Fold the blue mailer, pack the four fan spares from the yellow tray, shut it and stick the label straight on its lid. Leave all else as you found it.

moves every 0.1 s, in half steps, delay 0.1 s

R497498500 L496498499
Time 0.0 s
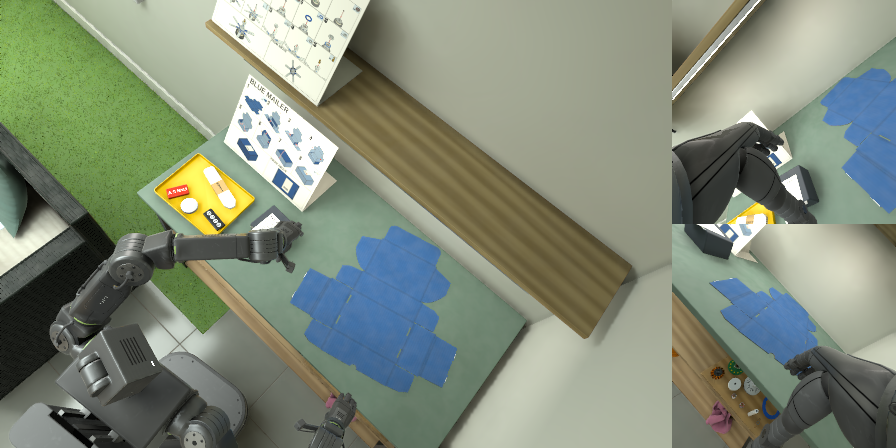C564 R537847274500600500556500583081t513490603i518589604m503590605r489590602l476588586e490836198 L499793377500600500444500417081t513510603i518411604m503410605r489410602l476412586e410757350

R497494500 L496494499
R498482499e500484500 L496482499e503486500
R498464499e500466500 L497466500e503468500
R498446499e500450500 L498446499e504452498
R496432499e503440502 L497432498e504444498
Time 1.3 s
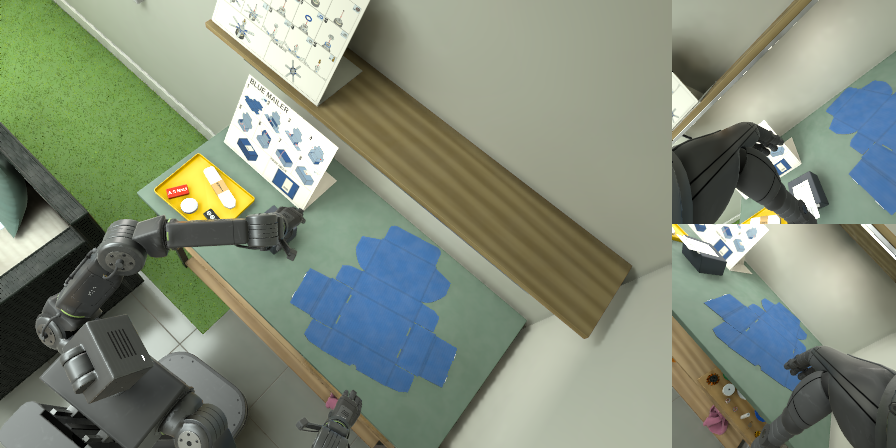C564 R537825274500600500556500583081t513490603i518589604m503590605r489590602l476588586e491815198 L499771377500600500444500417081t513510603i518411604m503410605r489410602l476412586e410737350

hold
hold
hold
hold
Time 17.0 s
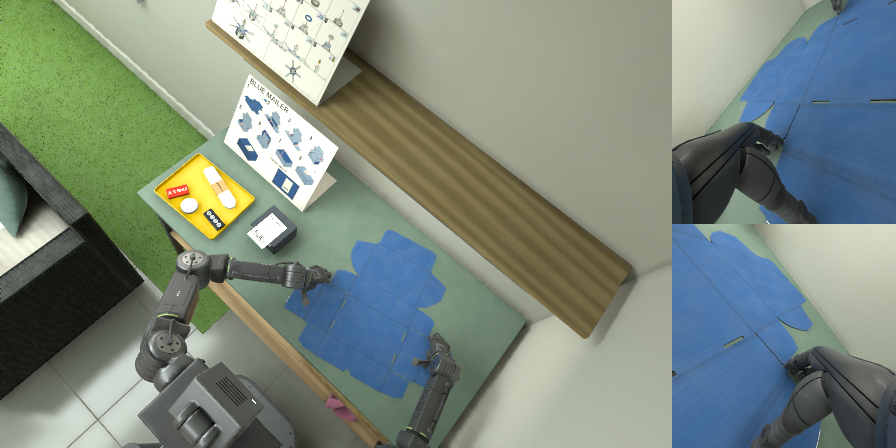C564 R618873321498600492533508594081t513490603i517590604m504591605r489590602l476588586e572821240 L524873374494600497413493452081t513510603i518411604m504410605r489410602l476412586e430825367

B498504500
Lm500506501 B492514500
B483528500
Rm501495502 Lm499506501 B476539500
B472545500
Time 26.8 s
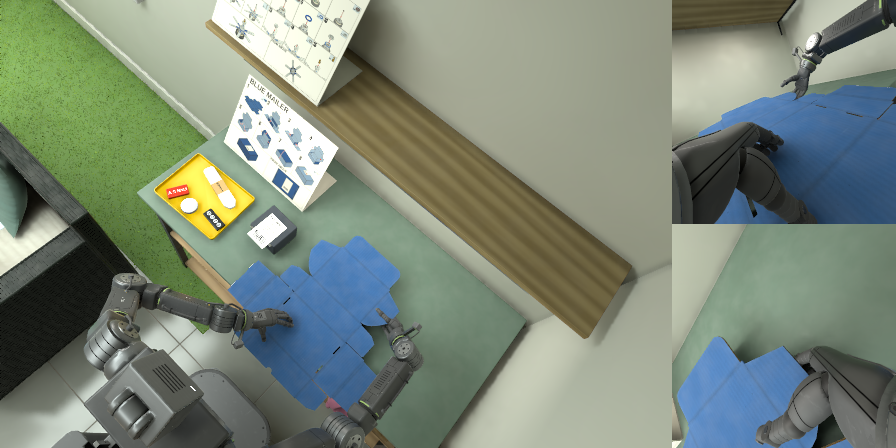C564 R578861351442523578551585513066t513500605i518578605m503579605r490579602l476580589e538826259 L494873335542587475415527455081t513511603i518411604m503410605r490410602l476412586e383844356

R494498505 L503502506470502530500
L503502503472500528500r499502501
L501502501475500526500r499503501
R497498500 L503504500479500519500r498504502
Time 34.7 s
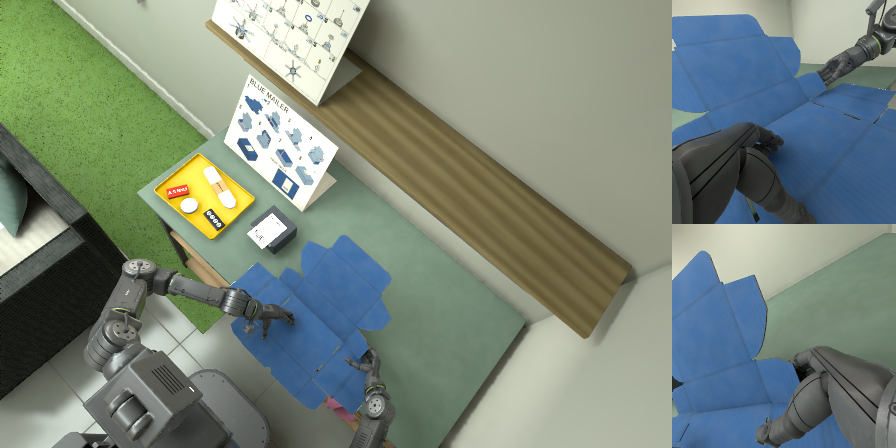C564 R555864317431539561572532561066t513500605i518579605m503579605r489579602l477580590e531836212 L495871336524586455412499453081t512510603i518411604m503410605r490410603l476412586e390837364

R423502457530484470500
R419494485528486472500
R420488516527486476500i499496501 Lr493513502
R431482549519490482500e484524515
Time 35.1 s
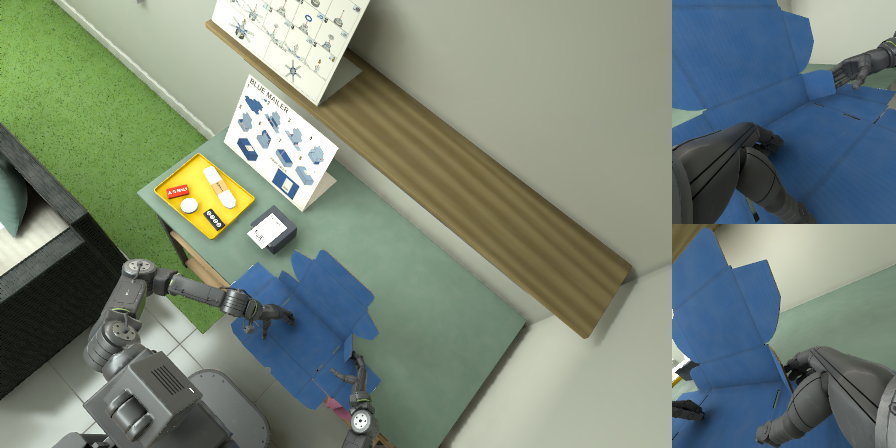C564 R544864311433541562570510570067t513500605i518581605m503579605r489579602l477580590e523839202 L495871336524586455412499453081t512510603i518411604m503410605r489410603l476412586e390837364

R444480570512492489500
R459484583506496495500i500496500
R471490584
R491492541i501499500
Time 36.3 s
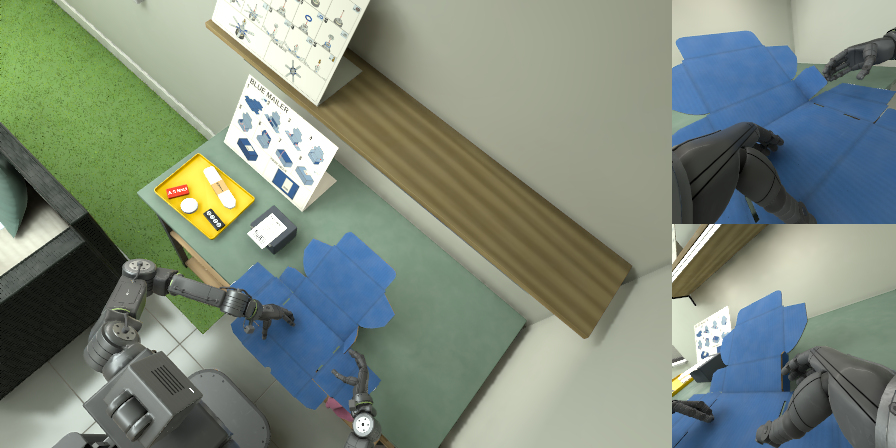C564 R546858309433541562568500573066t513500605i518578606m503579605r489579602l477580590e522839201 L495871336523586455412499453081t512510603i518411604m503410605r489410602l476412586e390837364

hold
hold
R485494487t500502500i500499500m500498500r500497500l500498501 L493504495500498503500
R471490475t500507500i500493500m500492500r500492500l500493502 L490490492504496496500
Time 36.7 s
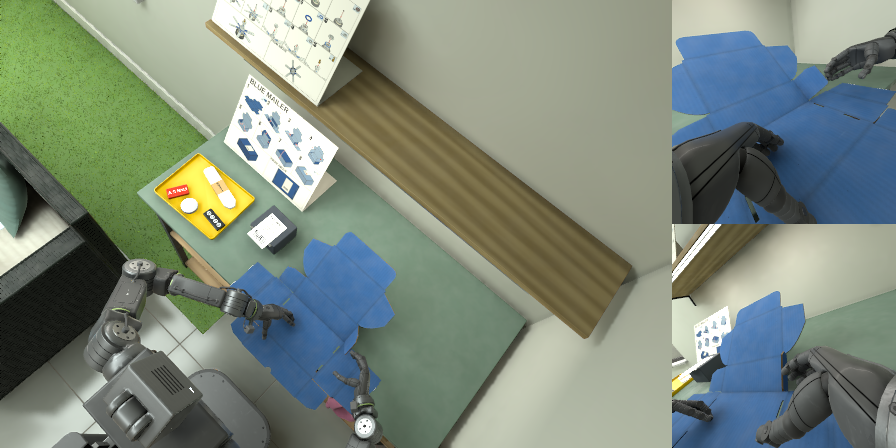C564 R546858308433541562568500573066t513500605i518578606m503579605r489579602l477580590e522838200 L495871336523586455412499453081t512510603i518411604m503410605r489410602l476412586e390837364

R449488474496492496500t500512500i500489500m500488500r500488500l500489502 L484478488509496486500
R431488487490484492500t500511500i500489500m500488500r500488500l500489501 L474470480515496475500r495511503
R423494516485474487500t500510500i500489500m500488500r500488500l500489500 L466470474519498464500r500501501
R426500543478468482500t500510500i500489500m500493500r500495500l500491500 L462476470520498457500r504494499
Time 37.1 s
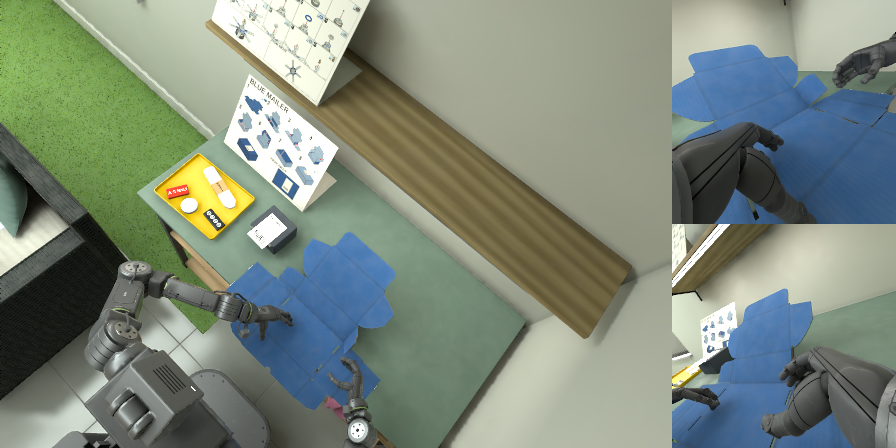C564 R539856305431544558565500576042t513512605i518567606m503566605r489566602l477567592e521836195 L493868334531587461413510451081t512510603i518411604m503410605r484421605l475413586e387838363

R432506562475462479500t500508500i500494500m500495500r500495500l500496500 L458482468521500454500r505493498
R434508571474462478500t500503500i500496500m500496500r500497500l500497500 L456484467521500451500r504493498
R436510575475460479500t500502499i500497499m500499500r500497500 L455484465521500451500r502494498
R436512578475462479500t501512497i500492498m500496499 L455486463519500450500
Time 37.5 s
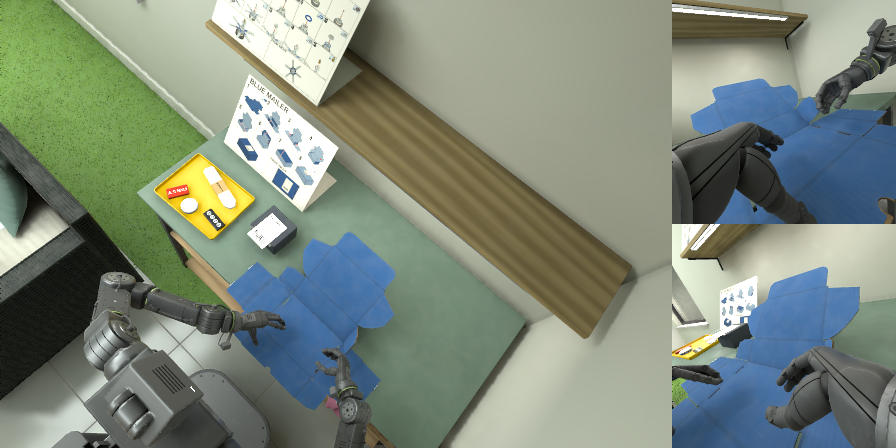C564 R528858314427558537549505587026t513519605i517558606m503559605r489559602l477561592e528834203 L487865330552580471419536454081t513510603i518411604m503410605r489413603l476412586e375842355

R441520581475460479500t500501500i501500500m500499500 L455486463521500449500
R451530583475462479500i500502501 L456488464522500450500
R463536575478466482500i500504501 L456490464522500450500
R472538561484474485500 L458498465523500452500
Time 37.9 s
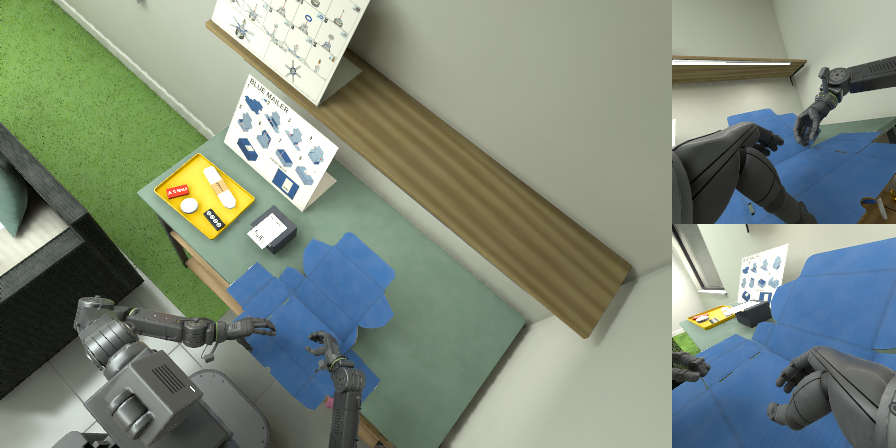C564 R519862326429569513530513595022t513522604i518557605m503557605r489558602l477560592e532838222 L481862325572566479432561459081t513510603i518411604m503410605r489410602l476412586e361847338

R483538537491484490500 L462520464522502453500
R491536519 L470544465521500454500
R497536506 L493556471516500461500
R500534500 L518554484511498471500
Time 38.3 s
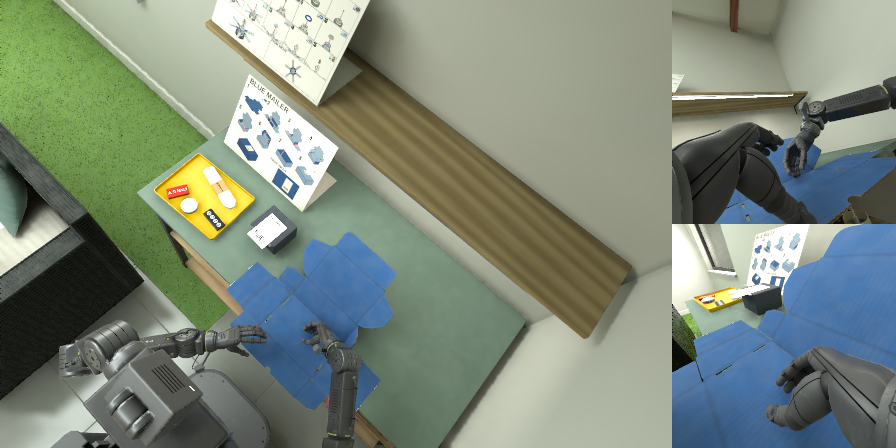C564 R516868332432573502521517596024t513521604i518558606m503557605r489558602l477560592e532840234 L477864320587547485451581468081t513510603i518411604m503410605r489410602l476412586e356851307

R500526500 L538540498506500483500
Rl498501500 L546526506503500492500
Rl496502500 L538512509
Rr499503502 L524506505
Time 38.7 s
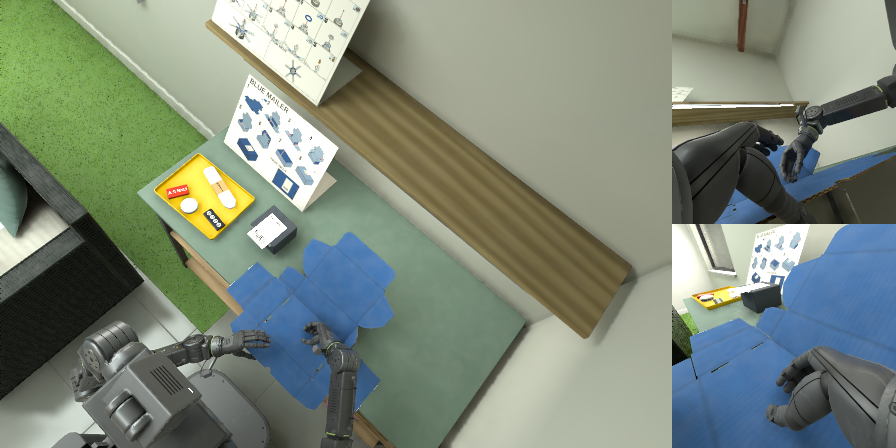C564 R517870332433574503522515596024t513521604i518558606m503557605r491555601l480557591e532840235 L482870319591538487460587471081t513511603i518411604m503410605r489410602l476412586e366856294

Rr498504502l494504501
Rr498505503
Rl494504501 Lt498496501
Rr498506503l494505501
R496516496496500504500r497506503l494506501 L503492503t498495501
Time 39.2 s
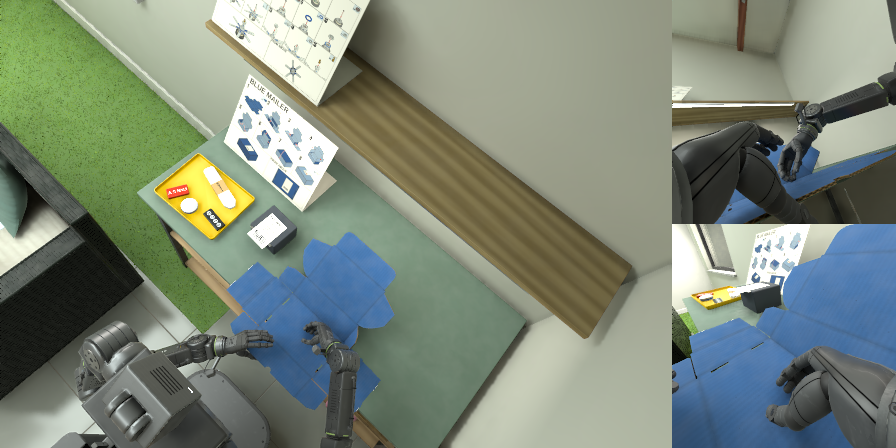C564 R517870332433574504522515596024t513521605i518558606m503557605r491556601l480558591e532841235 L484870319591538487459587471081t514513602i518411604m503410605r489410602l476412586e368857295

Rr497507503l493506501 L503476506t498496501
Rl493506501 L504458510t498496501
Rr496507503l493506501 L506438513
L512428519496500504500
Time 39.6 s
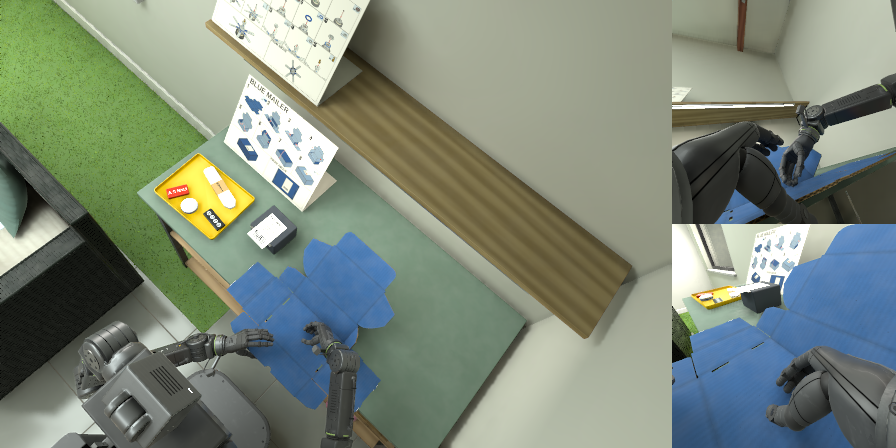C564 R517870332433574503522515596024t513521605i518558606m503557605r491557601l480559592e532840235 L484867320591539487459587471081t514511603i518411604m503410605r489410602l476412586e367857296

Rr496507504l493506500 L523428528488500511500t497496501
Rl493506500 L534436534479500519500t497495501
Rl493506500 L544448539472500528500
Rr496508503l493505500 L549462542467500532500t498494501
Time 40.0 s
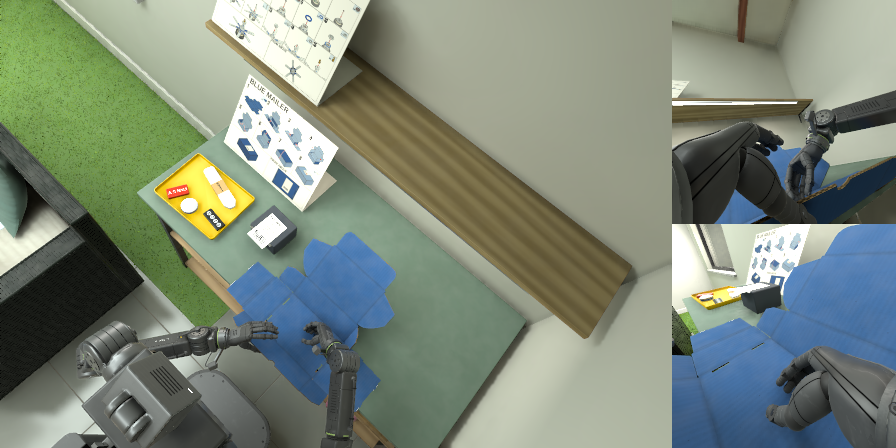C564 R517870332433574504522515596024t513521605i518558606m503557605r490557602l479560592e532840235 L487856323589543484454582465081t512510603i518411604m503410605r489410602l476412586e365857308

L553476544466498537500e553460695
Rr495509503l493505500 L556488544466498537500t501497500e567452672
Rl492505500 L557496545467498538500
L560504545467498538500t502498500
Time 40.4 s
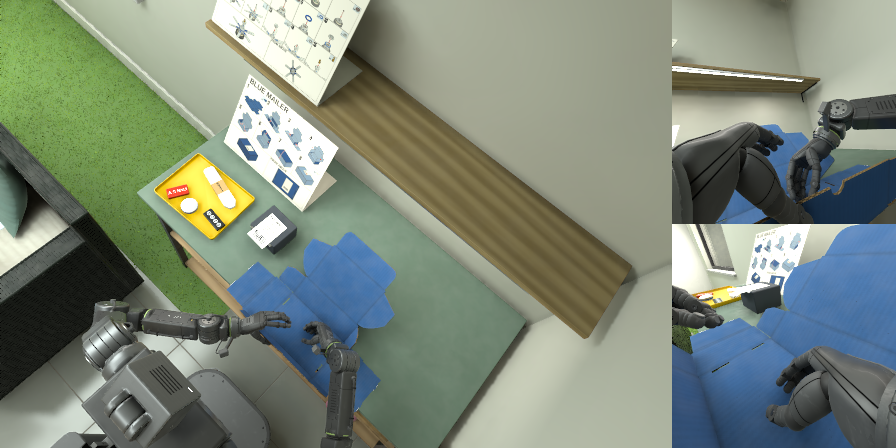C564 R517870332433575503522515596024t513521605i518558606m503557605r489556602l478560591e532840235 L495853330580555475441564451081t510509603i518411604m503410605r489410602l476412586e372852338

Rr496510503l493505501 L560512545466498537500
L560520545466498537500t502497501
Rr496511503l493504501 L556530546467498535500
L552536545470498533500
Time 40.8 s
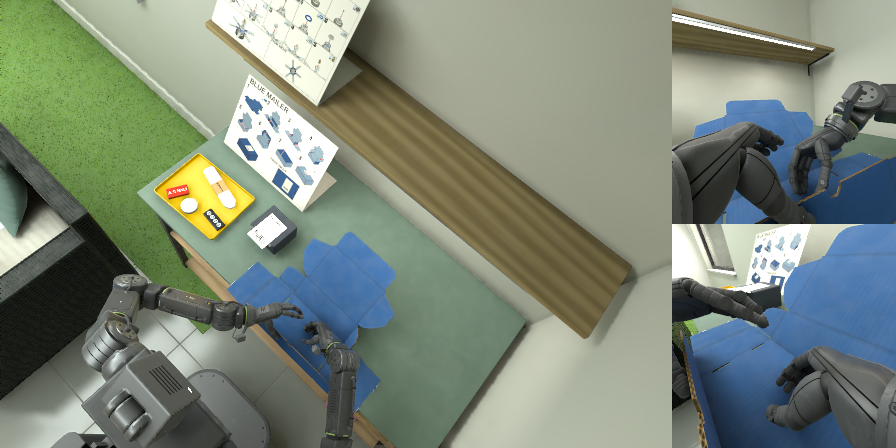C564 R516869332434575504522515596024t513521605i518558606m503557605r489557602l478561592e532840235 L503855336568564465431541441081t513510602i518411604m503410605r489410602l476412586e384845355

L543538542472498531500t501496501
Rr497512503 L532532533473496530500
Rl492503500 L515520513473492533500t500496501
Rr497512502l493503500 L499508496473490536500
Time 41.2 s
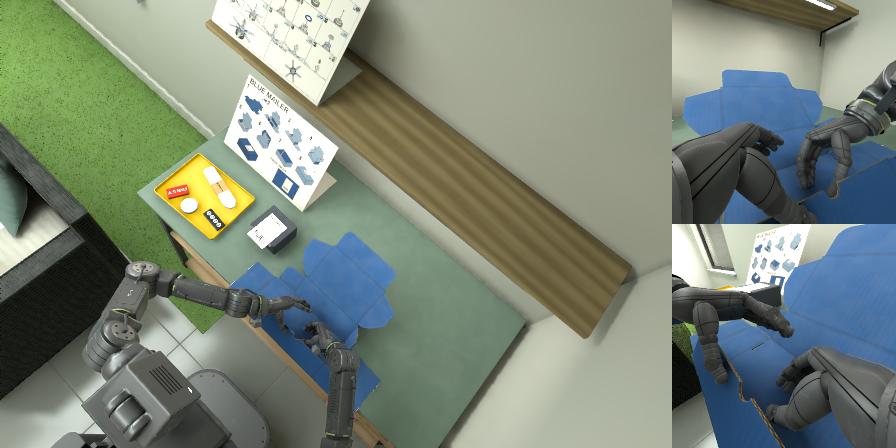C564 R517869332434575504522515596024t513521605i518558606m503557605r489557602l478561592e532840235 L509860342557569455426518435081t514510603i518411604m503410605r489410602l476412586e393839363

Rr496513502 L485500484473488538500t499496501e523478519
Rl492503500 L478498476474488540500t499496501
Rl491502501 L476500476474484540500
Rr496514503 L474504475473482538500t499496501
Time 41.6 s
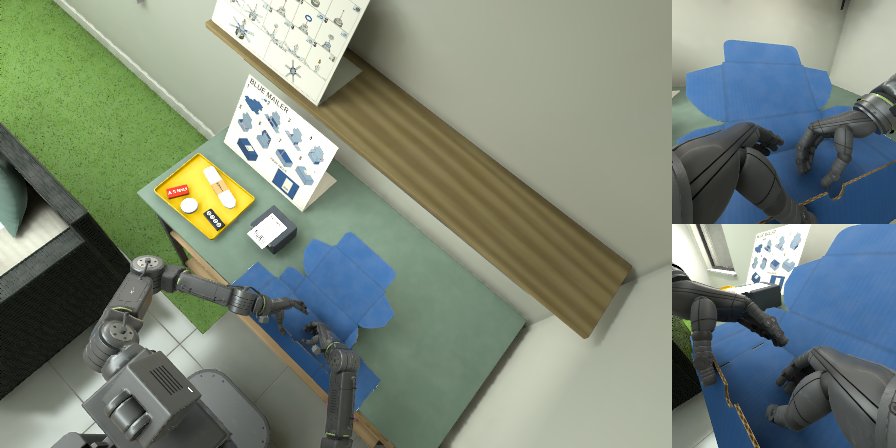C564 R517870332434575503522515596024t513521605i518558606m503557605r490557602l478561591e532840235 L506861340545572448430493429081t513510603i518411604m503410605r489410602l476412586e397835366

L473508476471480537500
L473510476473482536500t499497500
Rl491501500 L474512478472482534500
Rl492501500 L477512478472484531500
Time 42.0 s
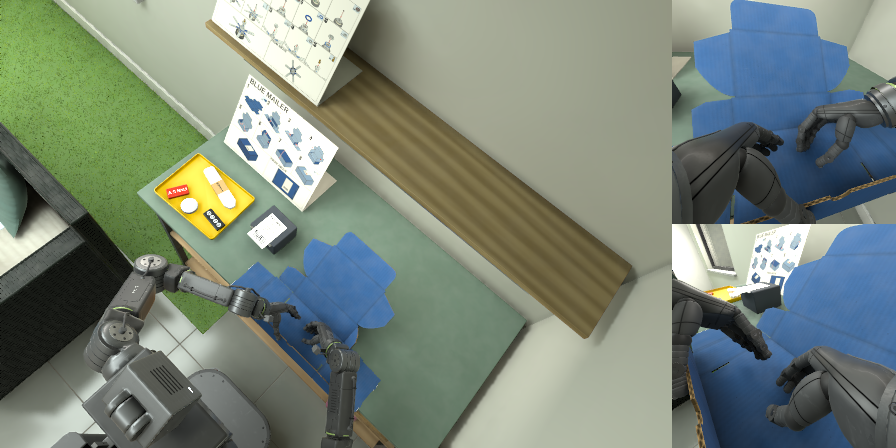C564 R517870332434575503522515596024t513521605i518558606m503557605r490557602l478560592e532840235 L501862336537573442441469425081t513508603i518411604m503410605r489410602l476412586e399834367

Rr496514502 L481512482472488526500t500499500
L484514485478490520500
L489520488
Rr496515503 L493522493
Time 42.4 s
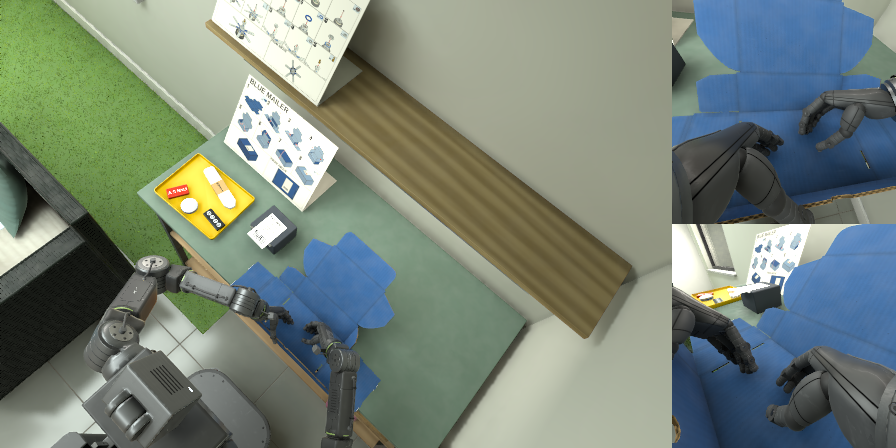C564 R517870332434575503522515596024t513521605i518558606m503557605r490557602l478560592e532840235 L498864333531569434452452427081t512507603i518411604m503410605r489410602l476412586e401835366

hold
hold
Rr496515503l492500501 Lr498499500
hold
L502510496
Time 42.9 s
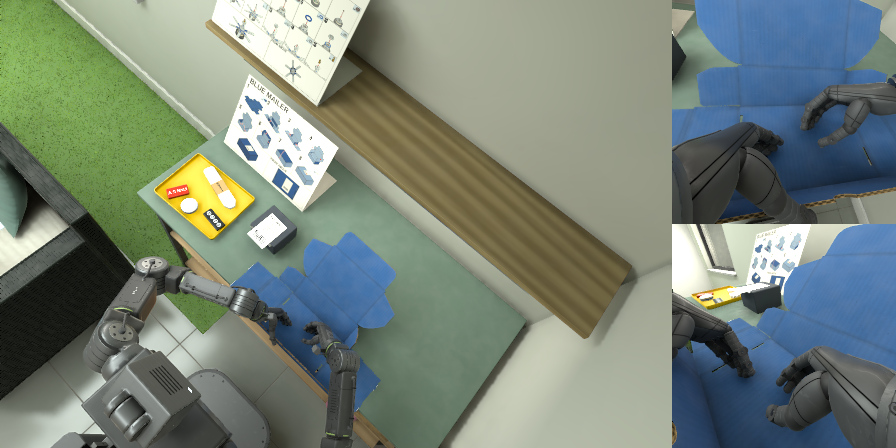C564 R517870332434575503522515596024t513521605i518558606m503557605r489558602l478561592e532840235 L497865332531568434454450427081t515508603i518411604m503410605r492411602l476412586e401836366

Rr496515503 Lr497498500
R496512498 L503510497496502501500t497498501r496498500
R496494498l492499500 L503512497494502503500
R499478490501502504500 L503514497493500504500r495499500
R511464474511506503500 L503514497t497496501
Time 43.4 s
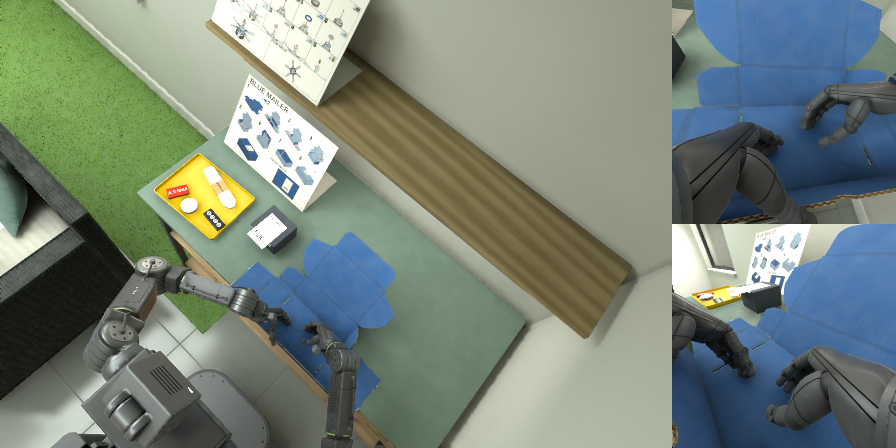C564 R516869332433575503522516596024t513521605i518558606m503557605r488560603l475560592e532840235 L497865332530568433453450427081t514510602i518411604m503410605r492411602l476412586e401836366

R526460452525512501500r498510501l498500500
R537464431537516499500r502496499l503500500 Lr494496500
R546474414544518498500r503490499l504500500
R557484402547518498500r503489498 Lr493495500
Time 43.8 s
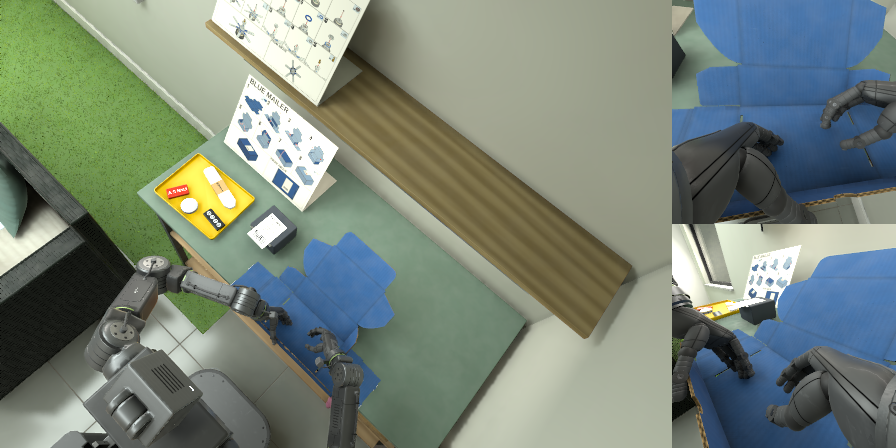C564 R520863325434573517528503596024t513521605i518558606m503557605r487569604l473560592e532839225 L497865333530568433455449427081t513509603i518411604m503410605r492412602l476412586e401836366

R566490394548518497500r502491498l503500499 Lt497497500
R575494386548518497500 Lr492495499
R579494382548520497500 L500514494496502501500
R583496381548520497500 Lr491494498
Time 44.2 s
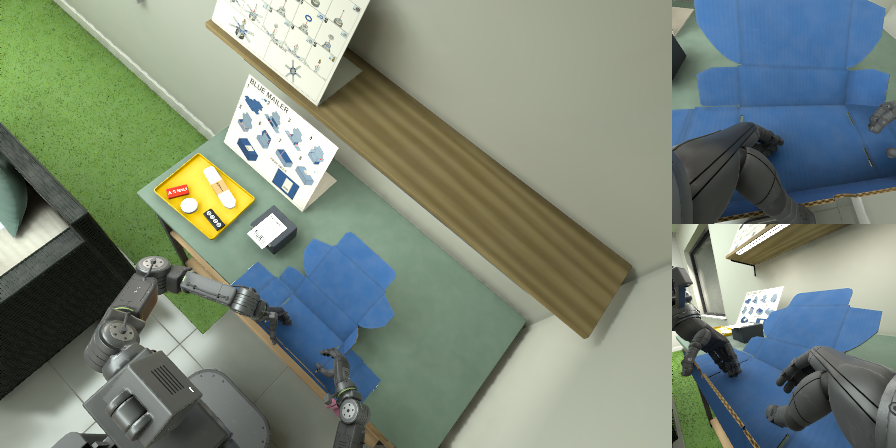C564 R530861310438567541536478591024t513521605i518558606m503557605r490559602l477560591e527836203 L497865333530568434454449427081t513507603i518411604m503410605r491412603l476412586e401835366

R568498379545520496500
R534502374538516498500
R489506381528512498500 Lr491493498
R441508397
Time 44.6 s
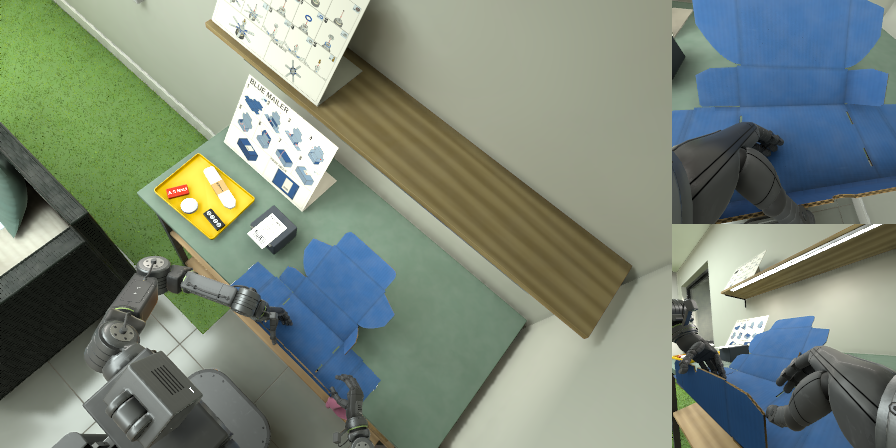C564 R540861292444555561544458579024t513521605i518558606m503557605r490558602l477560591e512839191 L497865333530568434454449427081t512508603i518411604m503410605r490412603l476412586e401835366

R419508435
R425504492 Lt499499500r491493498
R458500541 Lr491493498
R498502569 Lr490493498
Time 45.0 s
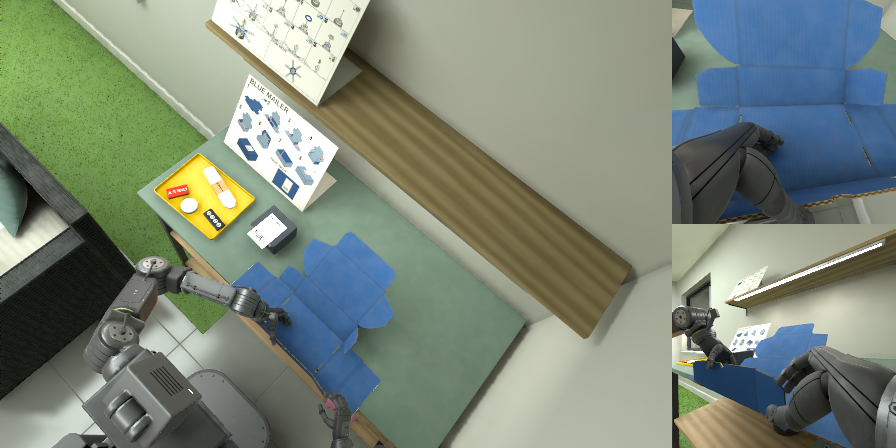C564 R530861282446552566546453575024t513521605i518557605m503557605r490558602l477560591e496840183 L497864332530569434454449427081t512508603i518411604m503410605r490410602l476412586e401835366

R527506583e561520550
R547504590i499499500e572520561 Lt501499501
R548496589e571516563
R534496591e561516567
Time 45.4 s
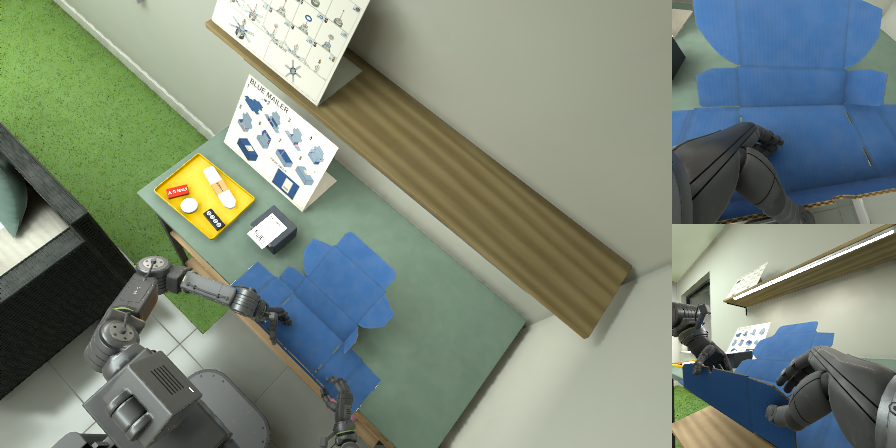C564 R534861294445552565546454576025t513520605i517558605m503558605r490558602l477560591e503843189 L497865333530569434454450427081t512509603i518411604m503410605r490412603l476412586e401835366

R511496593t500501500e547516563 Lr490492497
R483496591t500502500e531516555 Lt500498500r490492496
R458498582t500503500e518514540
R435498565t500504499 Lt500498500
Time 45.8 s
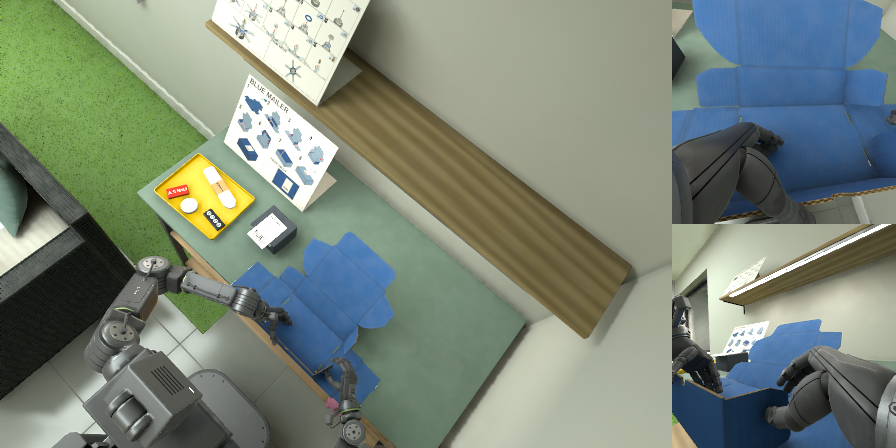C564 R535861308445552565546454576026t513519605i517558605m503558605r490558602l477560591e511846199 L497865333530569434454449427081t513508603i518411604m503410605r490411602l476412586e401835366

R423500546 Lr490491497
R421500526t501503499
R436500513
R459500505t501500500
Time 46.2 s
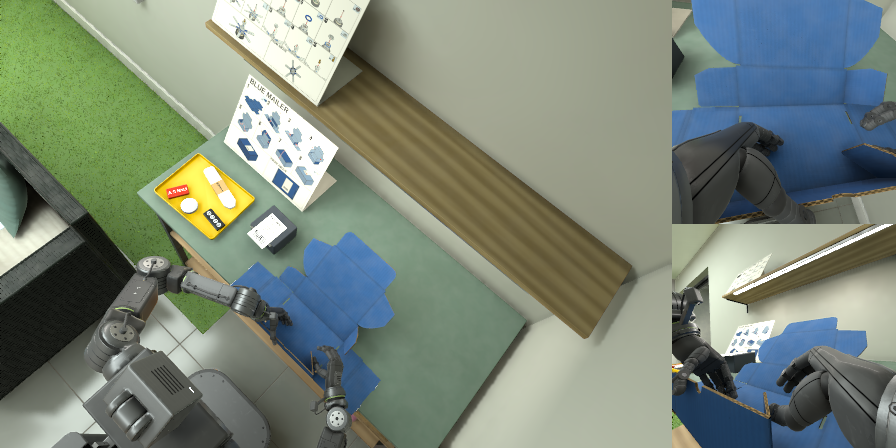C564 R524861316445552565546454576022t512523604i517558605m503558605r490558602l477560591e511847202 L497865333530568433454449427081t513507603i518411604m503410605r490411602l476412586e401835366

hold
Rt501498501 Lr489491498
hold
Rt501498501
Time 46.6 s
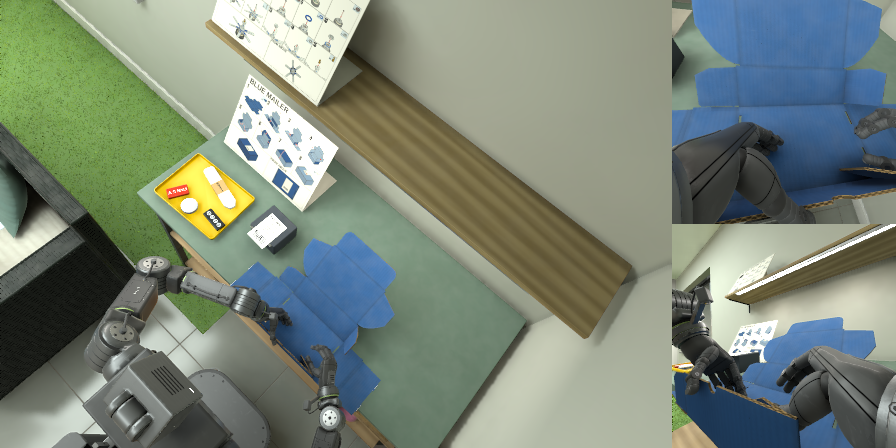C564 R520861316445552565546454576023t512522604i517558605m503558605r490558602l477560591e510847201 L497864332530568434454450427081t513508603i518411604m503410605r490411602l476412586e401835366

Lr489491497
R506500500t501494500i500504500m500504500r500504500l500504500
R524500497t502487500i500510500m500510500r500510500l500507500 Lt501498501
R547498487t502482499i500512500m500512500r500511500l500512500
R570496466t501483499m500509500r500509500 Lr489490496
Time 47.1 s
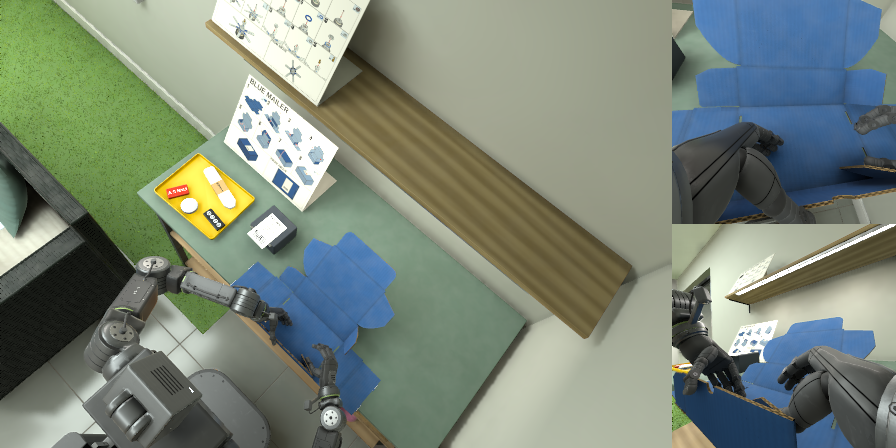C564 R522861316445552565546454576037t513515605i517564605m503564605r490565602l477565591e510847201 L497864332530569434454450427081t513509603i518411604m503410605r490411603l476412586e401835366

R579496444501502499500t501488499
R573498423505504493500
R556500413510510488500t500498500
R536502415517516480500t499505501 Lt500498500
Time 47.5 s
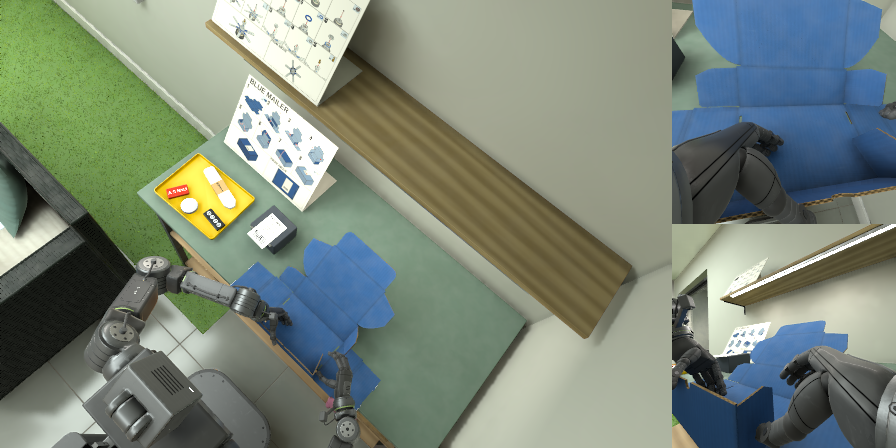C564 R534860307447552566546452575057t514500604i517570605m503571605r490571602l477573591e510846199 L497864333530569434454450427081t513508603i518411604m503410605r490411603l476412586e401835366

R521504422522520474500t499507501 Lr488489496
R512506427526524469500e396526481
R507508431526526466500t499504500
R507510434527526464500
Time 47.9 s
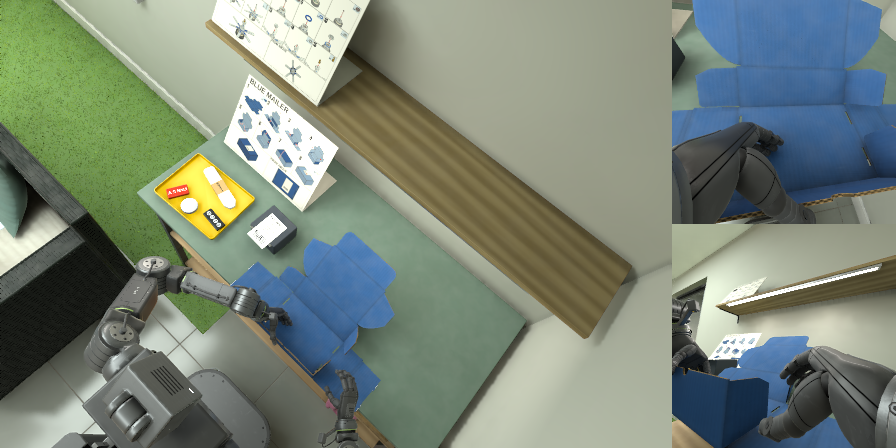C564 R538860295461550577546437563051t513507605i517570605m503571605r490571602l477573591e498849194 L497864332530569434454450427081t513507603i518411604m503410605r490411603l476412586e401835366

R507512434528526466500t500501500 Lr488489495
R509514435528526466500
R509526438528524466500
R508552447530518467500
